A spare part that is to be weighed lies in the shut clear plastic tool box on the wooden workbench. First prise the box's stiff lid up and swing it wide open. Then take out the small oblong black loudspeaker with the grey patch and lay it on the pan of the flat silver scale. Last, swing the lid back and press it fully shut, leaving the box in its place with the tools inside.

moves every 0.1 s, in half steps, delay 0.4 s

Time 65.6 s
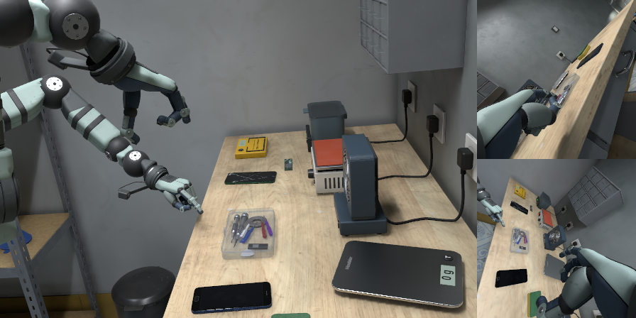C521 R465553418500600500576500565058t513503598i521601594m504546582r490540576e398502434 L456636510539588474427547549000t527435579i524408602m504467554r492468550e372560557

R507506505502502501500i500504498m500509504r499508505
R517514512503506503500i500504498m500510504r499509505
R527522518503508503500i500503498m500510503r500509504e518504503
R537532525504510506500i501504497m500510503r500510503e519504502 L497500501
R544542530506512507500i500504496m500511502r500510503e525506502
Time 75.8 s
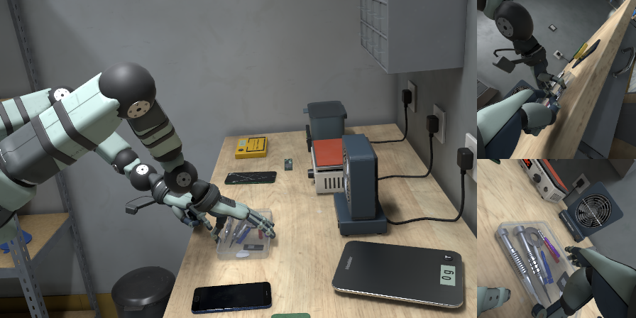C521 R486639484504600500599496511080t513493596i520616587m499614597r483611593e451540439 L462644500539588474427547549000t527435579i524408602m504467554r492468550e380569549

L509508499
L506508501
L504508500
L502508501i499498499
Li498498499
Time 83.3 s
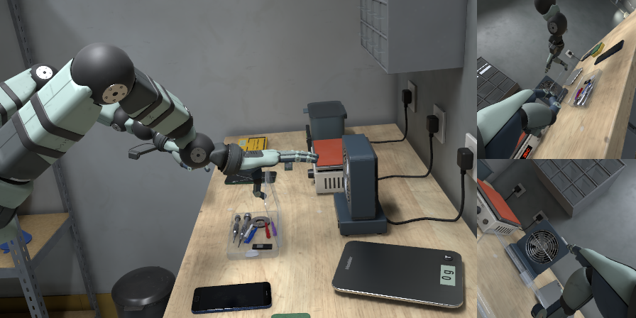C521 R515607480548588507587452513080t514493596i523621581m504629586r485622582e447532427 L461618532539588474427547549000t527435579i524408602m504467554r492468550e365553561

R513500499
hold
hold
hold
hold
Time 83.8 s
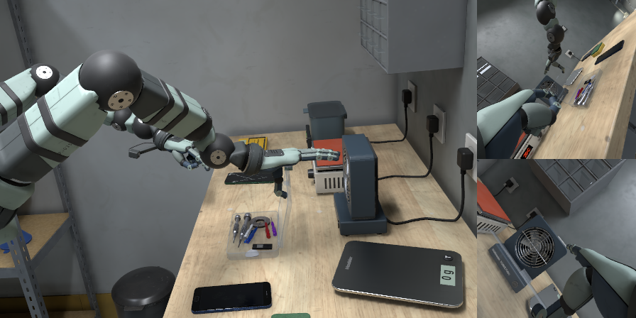C521 R525607479550586507586450512080t514493596i523621581m504629586r485622582e449534427 L461618532539588474427547549000t527435579i524408602m504467554r492468550e365553561

R469490502t499510500i496491509m499481515r501481514
R444484504497496501500t499515496i490465523m499436517r503438516
R434484502494484504500t500517495i491462522m501413489r506416487
R442494499491474507500t500515495i494467509m502430461r506434459
R455502498488468508500t500507497i498480495e489494443
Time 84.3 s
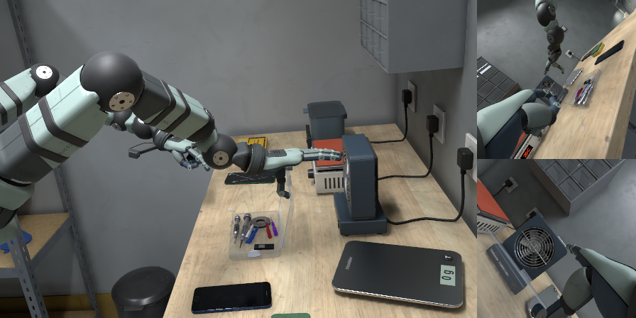C521 R523607479550586507586450512080t513494596i522619583m504626589r485618585e448533427 L461618532539588474427547549000t527435579i524408602m504467554r492468550e365553561

R466506498488466508500t500504499i500487489m501494479
R472508499487464510500t501504500i501490490r500500494
R472506499487464510500i501490494
R472506499488464508500i501490498
R470506498488464508500i500495500
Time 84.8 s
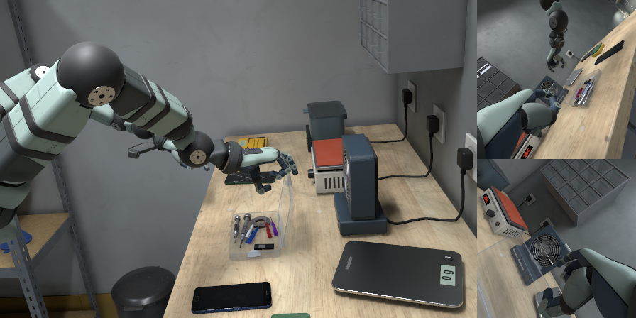C521 R510606479544589510583456535028t513514590i513573597m505537564r492534557e444530416 L461618532539588474427547549000t527435579i524408602m504467554r492468550e365553561

R470506498488464508500i500496500
R472506499488464508500
R472506499487464510500t500501500
R473506502487464510500t500501499i501496499
R474508500488466508500t500500499i500500499
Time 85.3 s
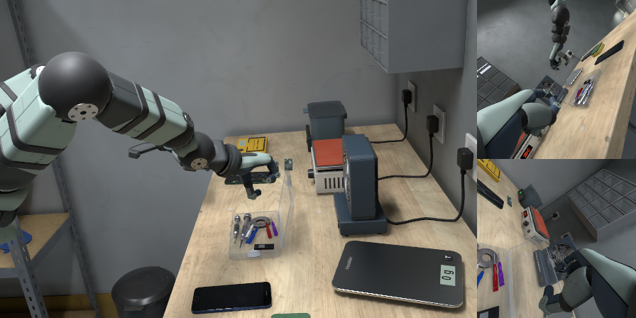C521 R503608478533594511569468564019t514517591i514562592m505537562r492534555e442531404 L461618532539588474427547549000t527435579i524408602m504467554r492468550e365553561

R474510500488466508500t500501500i500501500
R477514499488466508500
R481520498487464510500
R487530499487464510500
R494540499488466508500
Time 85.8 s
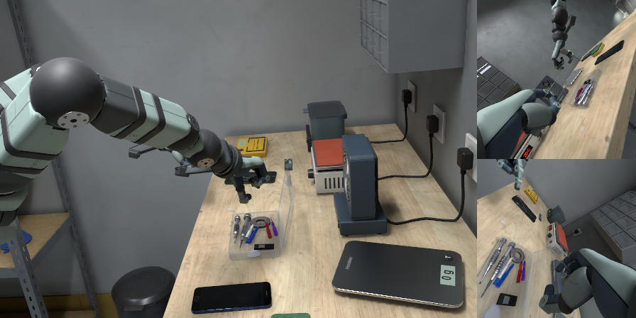C521 R496611478523597509547481586017t514518590i514559591m505537562r492534555e441531401 L461618532539588474427547549000t527435579i524408602m504467554r492468550e365553561

R504550500489470506500
R513560499489472506500
R518564499491474507500t500499500
R518560499493476506500
R512536498495486502500
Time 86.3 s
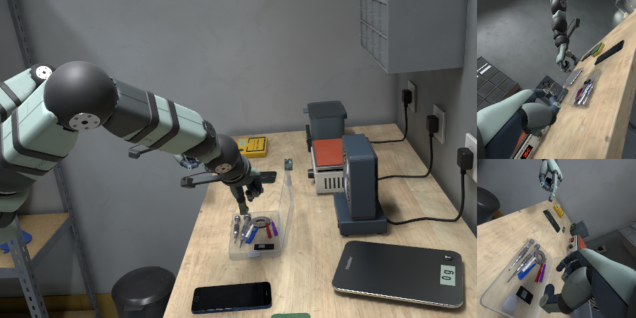C521 R494620478513599504520494598017t514519591i514560591m505537562r492534555e446535406 L461618532539588474427547549000t527435579i524408602m504467554r492468550e365553561

hold
R496496500
hold
hold
hold
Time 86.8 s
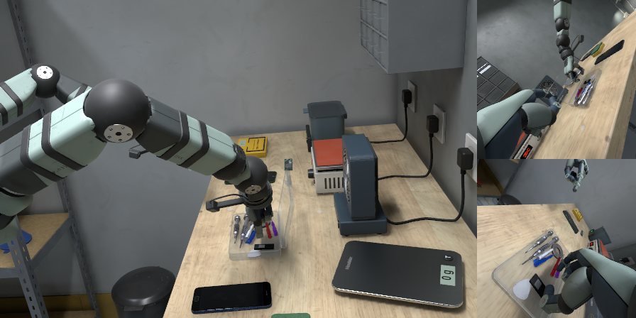C521 R498632478509600499503501600018t514518591i514560591m505537562r492534555e452542414 L461618532539588474427547549000t527435579i524408602m504467554r492468550e365553561

R501516503500504500500
R503530503500506500500e515528506
R501532503
R500522500500502500500
R498516499
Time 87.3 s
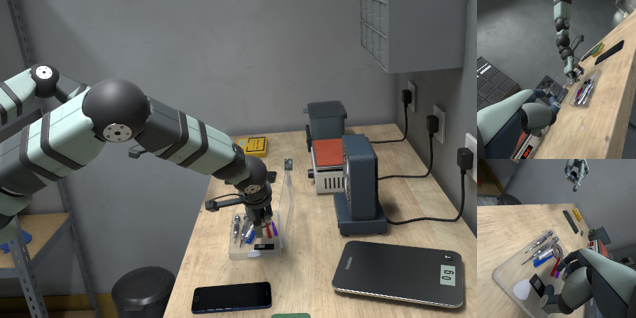C521 R498633478509600499505500600018t514518591i514560591m505537562r492534555e452543415 L461618532539588474427547549000t527435579i524408602m504467554r492468550e365553561

R498512499
R498508495
R497504492
R495502491
R495504491
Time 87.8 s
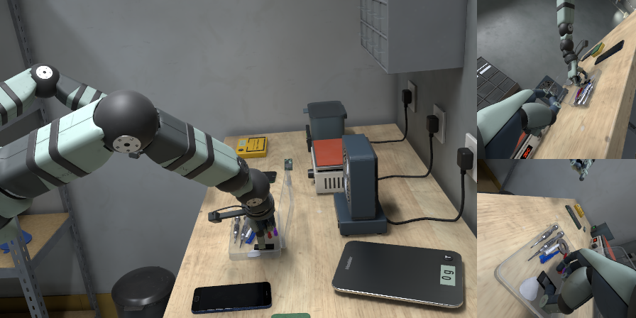C521 R499640478509600499507501600018t514518591i514560591m505537562r492534555e455547415 L461618532539588474427547549000t527435579i524408602m504467554r492468550e365553561

R496508494
R496510498
R497508501
R497506501
R498506499
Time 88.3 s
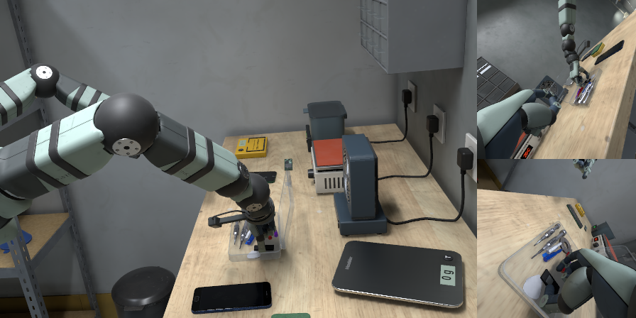C521 R499642476509600499507501600017t514518591i514560591m505537562r492534555e455548414 L461618532539588474427547549000t527435579i524408602m504467554r492468550e365553561

hold
R496504498500502500500t500501500
Ri500501502
hold
Ri499501502
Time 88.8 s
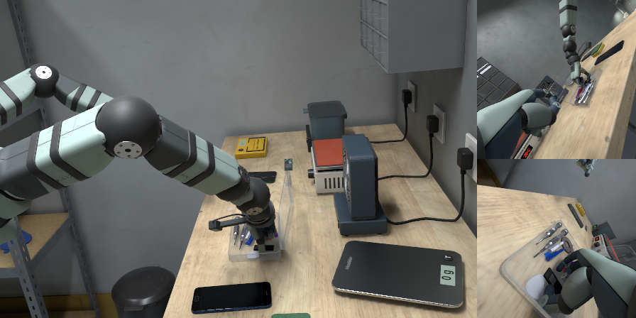C521 R499643476509600499506500600017t514518590i514560591m505537562r492534555e455549415 L461618532539588474427547549000t527435579i524408602m504467554r492468550e365553561

Rt500501500i499500501
Rt501504500i500497501
Rt501505500i501496501
hold
Rt500503500i500496501
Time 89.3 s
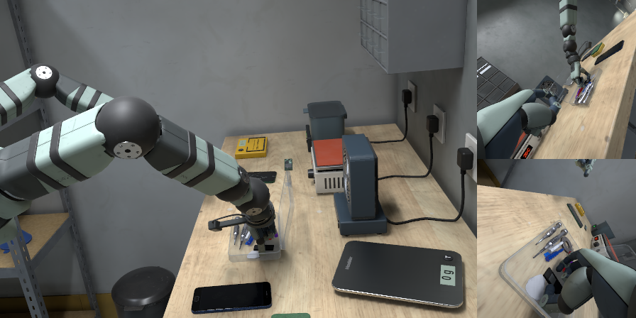C521 R499643477509600500507499600016t514519590i514559591m505537562r492534555e455549415 L461618532539588474427547549000t527435579i524408602m504467554r492468550e365553561

Ri500496501
Rt500502500i500496501
Rt500502500i500496501
Rt500500499i500499500
R497506497t500502499i500498499m500500498r500500498
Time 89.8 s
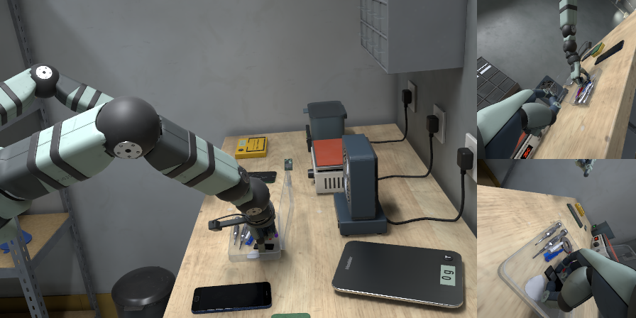C521 R499643477509600500507499600008t514524590i515554591m505537562r492534555e455549415 L461618532539588474427547549000t527435579i524408602m504467554r492468550e365553561

Rm500500497
Rt501504499i501496499r500500497
R497504497m500500497
Rr500500498
Rt500503499m500500497r500500498
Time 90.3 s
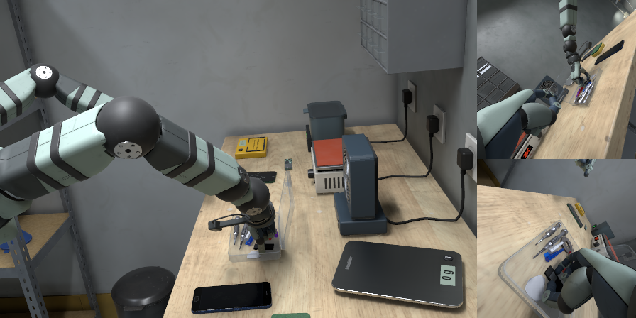C521 R499643477509600500507499600007t514524590i515553591m505537560r492534554e455549415 L461618532539588474427547549000t527435579i524408602m504467554r492468550e365553561

hold
Rm500500497r500500498
hold
hold
Rm500501499r500501499
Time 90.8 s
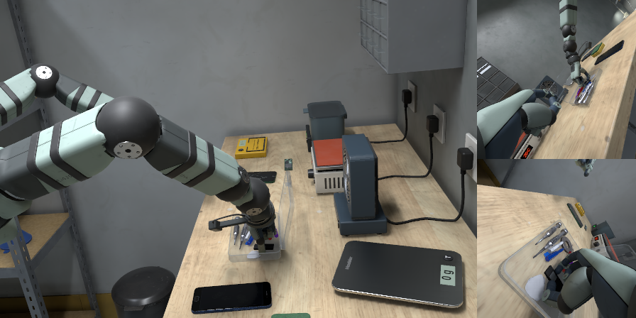C521 R499643477509600500507500600007t515525590i515553591m505537556r492534551e455549415 L461618532539588474427547549000t527435579i524408602m504467554r492468550e365553561

R497500497
R496494498
R496486500
R497480503i500497499r500501499
R497478503
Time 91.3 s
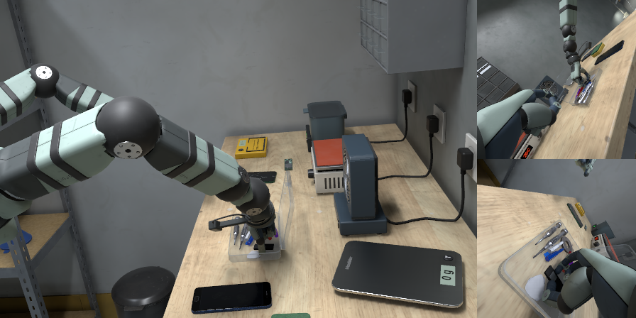C521 R499643477509600500507500600007t515525590i515552591m505538554r492535549e455549415 L461618532539588474427547549000t527435579i524408602m504467554r492468550e365553561

R497478503t501504499i500496499
R497480501
R497480501
R497484501
hold
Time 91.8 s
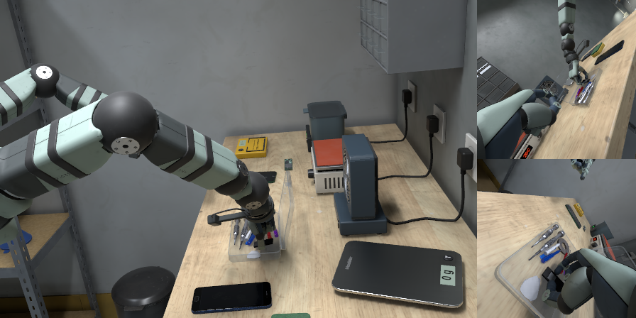C521 R499639477509600499507500600007t515525590i515552591m505538554r492536548e454546414 L461618532539588474427547549000t527435579i524408602m504467554r492468550e365553561

hold
hold
R496484489
R495470476
R491462461500502500500
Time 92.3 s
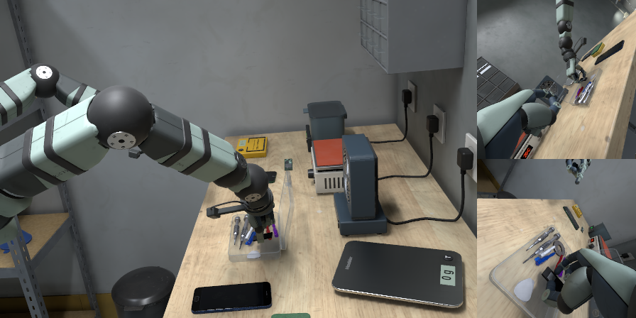C521 R499636477509600499507500600007t515525591i515552592m505538554r492536548e453545414 L461618532539588474427547549000t527435579i524408602m504467554r492468550e365553561

R486462446500506500500
R483468428502512501500
R482474416501516503500
R498480414501524503500
R521486426501530503500
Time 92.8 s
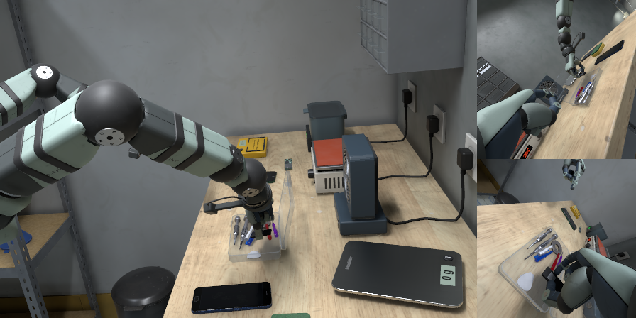C521 R498629469509600499509500600007t515525591i515552592m505538554r492536548e449540407 L461618532539588474427547549000t527435579i524408602m504467554r492468550e365553561

R549496447500534504500
R571502467500536504500
R582508481501536503500
R585508484502538501500
R585508484502538501500
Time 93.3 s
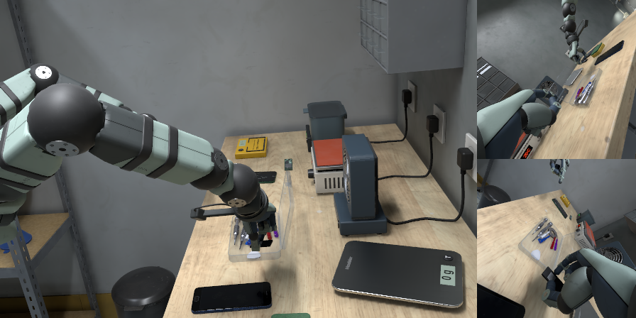C521 R502625450507600499532499595007t515525591i515552592m505538554r492536548e443539393 L461618532539588474427547549000t527435579i524408602m504467554r492468550e365553561

R585506484502538501500
R585506484501536503500
R584506486501536503500
R585508484500538500500
R585508484500536500500
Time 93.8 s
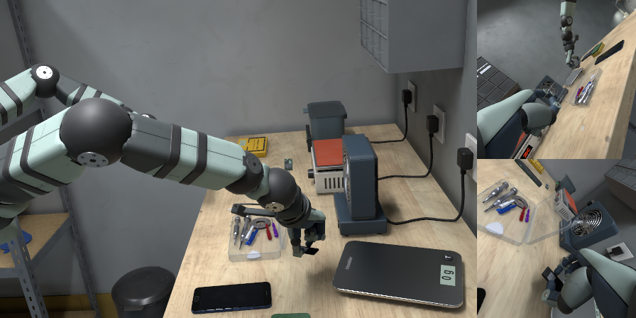C521 R524628446503600499561499579007t515525591i515552592m505538554r492536548e450547401 L461618532539588474427547549000t527435579i524408602m504467554r492468550e365553561

R576510485502532501500
R562516487502528501500
R535522493501518498500
R510526498
R498518499
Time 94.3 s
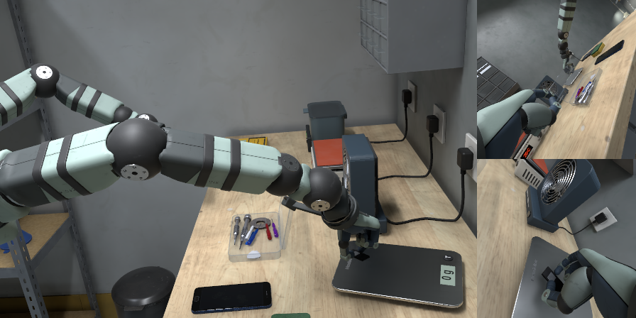C521 R547631442500600499583500556007t515525591i515552592m505538554r492536548e459561416 L461618532539588474427547549000t527435579i524408602m504467554r492468550e365553561

R494512498
R494510499
R494508499
hold
hold
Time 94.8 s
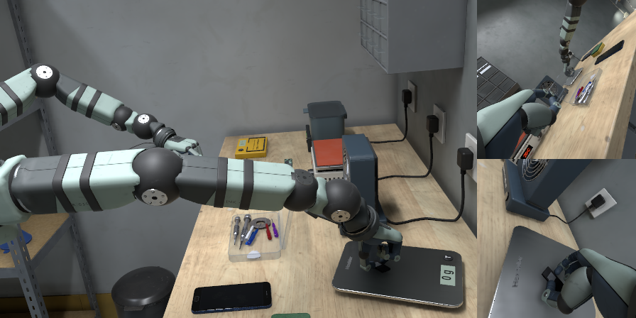C521 R552637442500600500587500549007t515525591i515552592m505538554r492536548e461573421 L461618532539588474427547549000t527435579i524408602m504467554r492468550e364553561

Rt499503499
Rt500501500i500499500
Rt500499500i500501500
hold
Rt500498500i500502500
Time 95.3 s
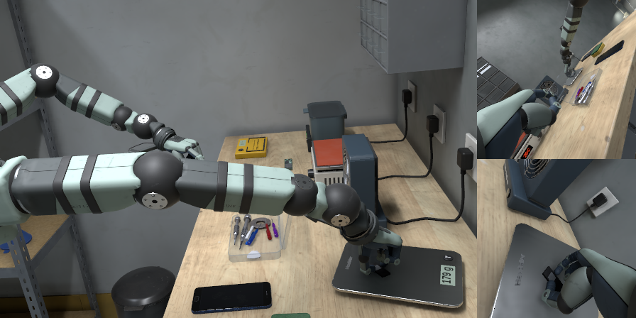C521 R552638442500600500587500549007t515525591i515552592m505538554r492536548e461574421 L461618532539588474427547549000t527435579i524408602m504467554r492468550e365553561

hold
Rt500496500i500503500
Rt499493501i499508500m500499502r500499502
Rt499492501i499510500m500499505r500499504
Rt499495500i499507500m500499506r500498505
